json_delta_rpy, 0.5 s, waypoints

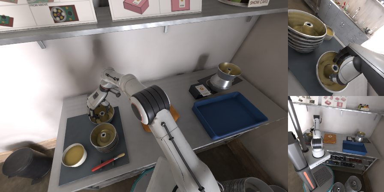R 271 647 936, 0 -1 -100, -88 47 0, 51, tips 21 30 177, 33 102 178, 9 102 178, -14 57 94, -30 55 84. Base. Head 26 50. Camera 10 194 1645, 58 28 -77, 44 -90 0

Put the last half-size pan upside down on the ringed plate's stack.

{"arm": {"position": {"x": -0.3, "y": 0.3, "z": -15.5}, "rotation": {"roll": 0.1, "pitch": -0.1, "yaw": 0.0}, "grip": 0.36, "thumb": {"thumb_x": 0.0, "thumb_y": 2.4, "thumb_z": 0.0}, "index": {"index_x": 0.0, "index_y": -0.2, "index_z": 0.0}, "middle": {"middle_x": 0.0, "middle_y": -1.5, "middle_z": 0.0}, "ring": {"ring_x": -0.1, "ring_y": 0.5, "ring_z": -0.7}, "little": {"little_x": -0.1, "little_y": 0.4, "little_z": -0.3}}}
